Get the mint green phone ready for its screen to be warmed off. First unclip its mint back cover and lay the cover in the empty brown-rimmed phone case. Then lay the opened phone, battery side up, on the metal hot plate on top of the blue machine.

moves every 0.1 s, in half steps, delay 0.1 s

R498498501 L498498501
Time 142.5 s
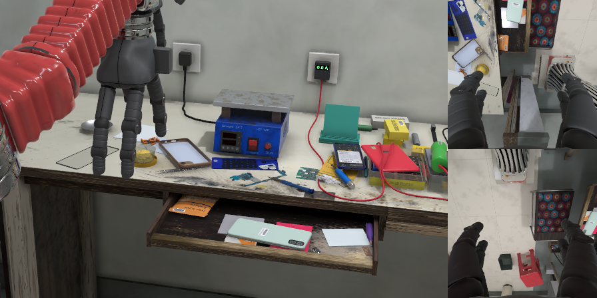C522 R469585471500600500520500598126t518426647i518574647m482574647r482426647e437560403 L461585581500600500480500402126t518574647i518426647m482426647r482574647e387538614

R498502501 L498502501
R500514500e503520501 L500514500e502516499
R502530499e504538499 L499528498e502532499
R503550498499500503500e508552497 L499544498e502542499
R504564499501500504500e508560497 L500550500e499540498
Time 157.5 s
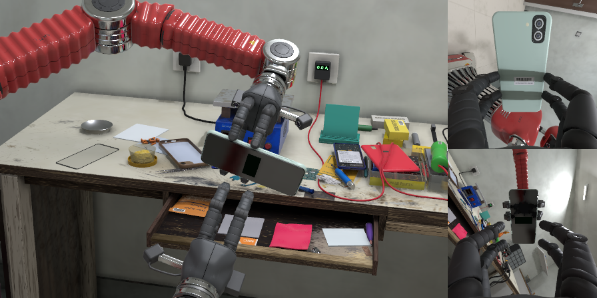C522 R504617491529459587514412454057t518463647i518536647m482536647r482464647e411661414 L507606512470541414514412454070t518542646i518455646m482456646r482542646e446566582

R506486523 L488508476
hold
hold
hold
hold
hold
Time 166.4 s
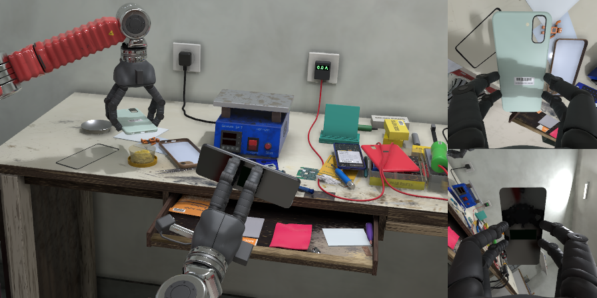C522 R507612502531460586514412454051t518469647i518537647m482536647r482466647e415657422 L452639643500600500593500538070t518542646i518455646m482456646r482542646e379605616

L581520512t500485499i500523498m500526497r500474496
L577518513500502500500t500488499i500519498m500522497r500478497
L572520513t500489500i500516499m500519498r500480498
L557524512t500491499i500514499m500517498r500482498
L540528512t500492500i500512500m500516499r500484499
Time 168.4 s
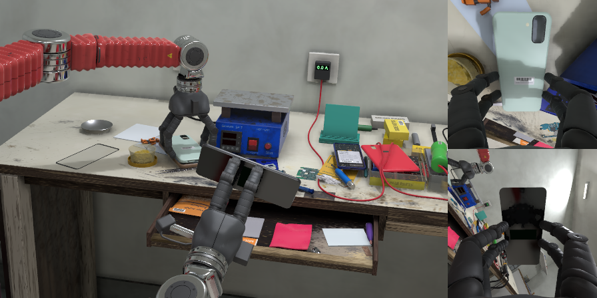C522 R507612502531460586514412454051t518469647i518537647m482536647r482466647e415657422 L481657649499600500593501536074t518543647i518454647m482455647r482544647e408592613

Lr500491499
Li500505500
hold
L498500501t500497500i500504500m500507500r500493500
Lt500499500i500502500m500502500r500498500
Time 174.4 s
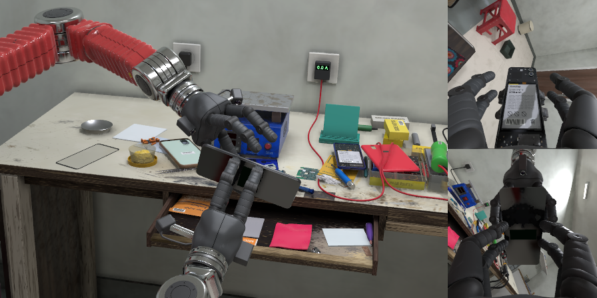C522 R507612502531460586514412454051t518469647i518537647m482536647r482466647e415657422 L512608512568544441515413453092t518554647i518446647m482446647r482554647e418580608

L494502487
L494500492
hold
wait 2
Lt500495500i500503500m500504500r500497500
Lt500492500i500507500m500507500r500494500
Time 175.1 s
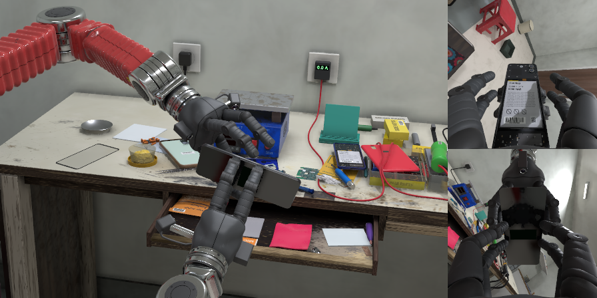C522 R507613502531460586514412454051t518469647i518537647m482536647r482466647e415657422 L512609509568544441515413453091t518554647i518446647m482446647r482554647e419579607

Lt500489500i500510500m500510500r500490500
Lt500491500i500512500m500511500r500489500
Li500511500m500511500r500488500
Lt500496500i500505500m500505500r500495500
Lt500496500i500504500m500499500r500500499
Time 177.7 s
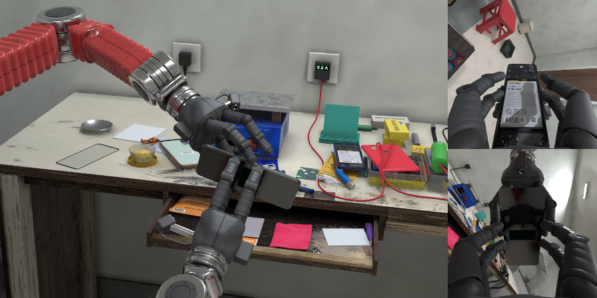C522 R507612502531460586514412454067t518458646i518541647m482541647r482459647e415657422 L512609509568544441515413453057t518537647i518463646m482458647r482540647e419579607

Ri500501500m500501500r500499500 Lm500520497
Rm500499500r500502500 Lm500520497r500483498
Ri500499500 Lm500521497r500482498
Lm500522496
Lm500523496r500481497
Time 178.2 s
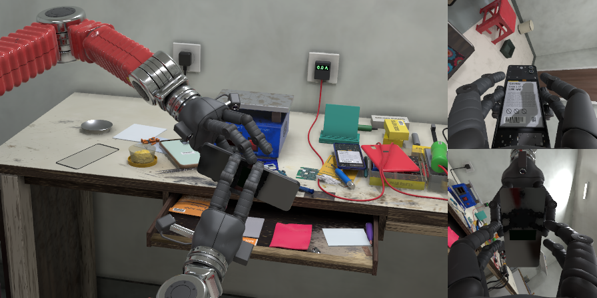C522 R507612502531460586514412454075t518455646i518546647m482546646r482454646e415657422 L512609509568544441515413453057t518537647i518463646m482459647r482540647e419579607

Lr500480497
Lm500524496
R495500493 L500492507r500479496
R492506481 L506486520m500525495
R484512467 L512480538m500526495r500478496
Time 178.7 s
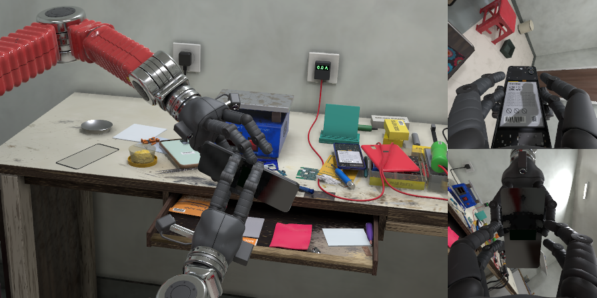C522 R507613502531460586514412454074t518455646i518545647m482546646r482455647e415657421 L512609510568544441515413453057t518537647i518463646m482459647r482540647e419579607

R482516456 L516474555m500527495r500478496
R479520449 L517472573506498498500m500528495r500477496
R478522447 L515478589514498495500m500528494
R477522445 L513484600520498494500m500529494r500476495
R478524444 L514488607523496494500r500475495
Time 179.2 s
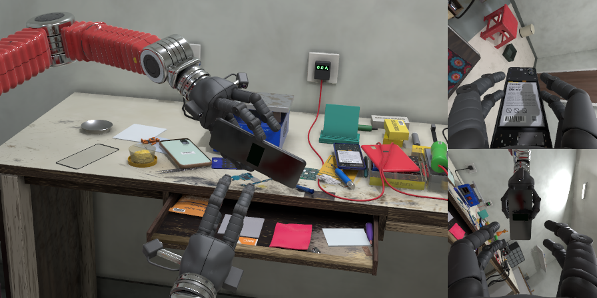C522 R503618490532460586514412454074t518455646i518545647m482545646r482455647e410662413 L516604525569545444515415449058t518537647i518463646m482459647r482540647e412583611

R478522444e469520473 L512490606524496493500m500530494
R477522443 L511490607527496493500m500531493r500474494
R483516461 L511490607527496493500
R492506481 L511490604524496493500m500532493r500473494
L512492606524496493500
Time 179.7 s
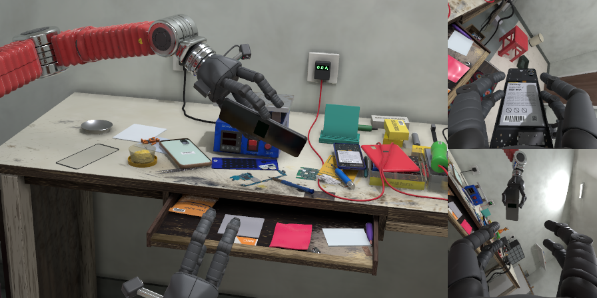C522 R498624477532460586514412454074t518455646i518545647m482545646r482455647e402667406 L520603554573552457511428432058t518537647i518463646m482459647r482540647e405591614

L512492609525496495500m500533492r500472494
L508490604525496495500m500534492
L505492606524494493500r500471493
L500496609526494492500m500535491e485512506
L494498604524496493500r500470493e482514503
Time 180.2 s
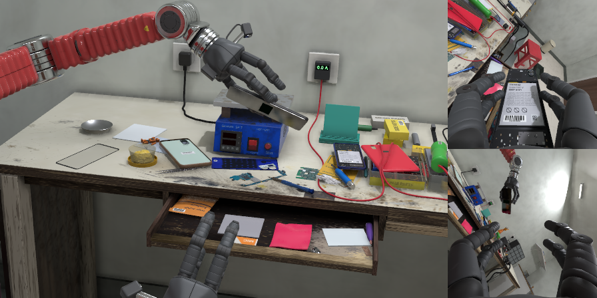C522 R498624476531460586514412454074t518455646i518545647m482545646r482455647e402667405 L523602582578556471510444418058t518537647i518463646m482459647r482540647e401596615

L487504601523496494500m500536490
L482504605523496494500r500469492
L478510605523496494500m500537490r500468492
L477508604524496493500m500537490
L475510605524496493500r500467491
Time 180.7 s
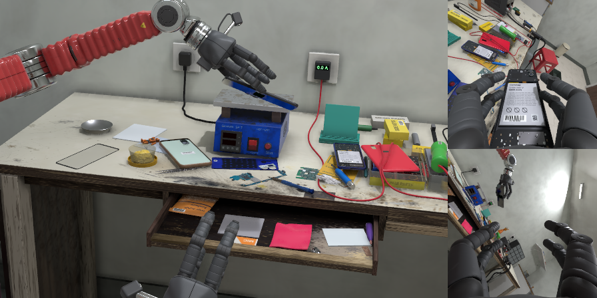C522 R498624476531460586514412454074t518455646i518545647m482545646r482455647e402667406 L520603610582556485510462408058t518537647i518463646m482460647r482540647e396602615

L475510605523496494500m500538489
L475510605523496494500m500539489r500466491e483516500
L475508605524496493500e486512500
L476510602523496494500r500465490e490510500
L477510604523496494500m500540488e494508499
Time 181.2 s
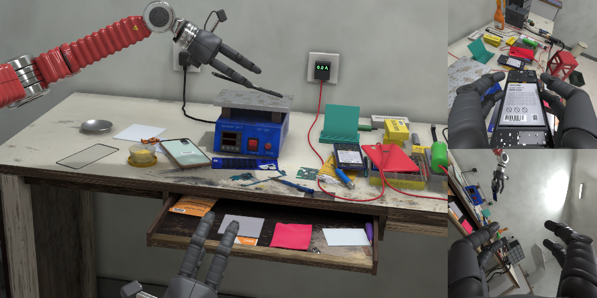C522 R498624476531460586514412454074t518455646i518545647m482545646r482455647e402667405 L514607638585553499510482402058t518537647i518463646m482460647r482540647e392607615

L482512597523496494500r500464490e500502500
L489514590523496494500m500541488
L502518577517496496500r500463489
L512524567508498497500r500462489
L522524553
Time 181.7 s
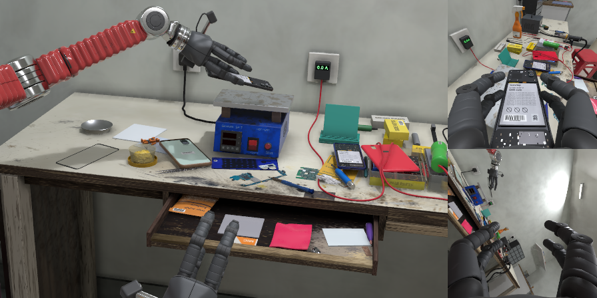C522 R498624476531460586514412454074t518455646i518545647m482545646r482455647e402667405 L511611663587547511513499401058t518537647i518463646m482460647r482541647e393607615

L527522542
L527520532r500461489
L522516524
L514512520r500460488
L510510518
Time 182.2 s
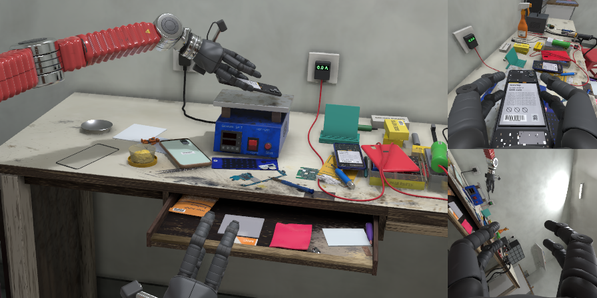C522 R498624476531460586514412454074t518455646i518545647m482545646r482455647e402667405 L518618674588547511513500401058t518537647i518463646m482460647r482541647e403595614

L510508518
L511506516r500459488
L514504513
L511500505
hold
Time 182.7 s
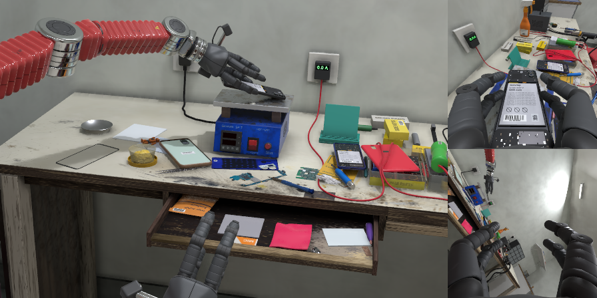C522 R498624476531460586514412454074t518455646i518545647m482545646r482455647e402667405 L521621678587547512513500401058t518537647i518463646m482460647r482540647e415587610

hold
hold
hold
L498504501
L499512503
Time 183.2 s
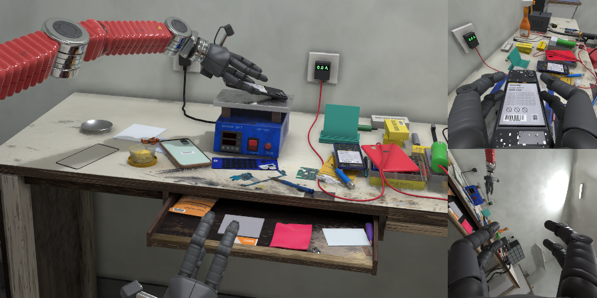C522 R498624476531460586514412454074t518455646i518545647m482545646r482455647e402667405 L522621678588547512513500401058t518537647i518463646m482460647r482540647e416587609

L501516504
L499514503
L498510501
L498506501
L498506501
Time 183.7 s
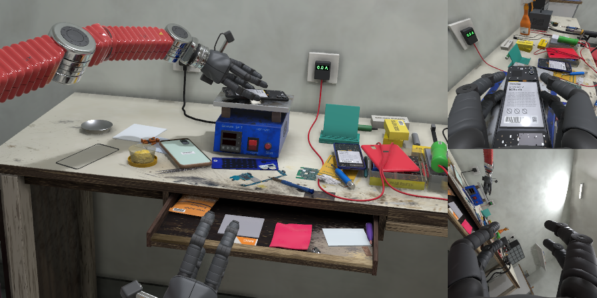C522 R498624476531460586514412454074t518455646i518545647m482545646r482455647e402667405 L522626679588547512513500401058t518537647i518463646m482460647r482540647e419589608

L498504501
hold
L497500499
hold
hold
